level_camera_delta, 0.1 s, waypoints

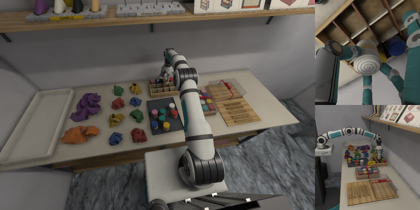R 83 714 827, -2 99 10, -16 -10 98, 45, tips 0 -30 146, 89 -29 145, 18 25 146, -18 25 146, -96 -31 142. Base. Camera 854, 0 81 59, 100 0 0

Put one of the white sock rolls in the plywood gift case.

R500555500501500500486t500510496i500500500m494492497r505493497l498499498 B501501500
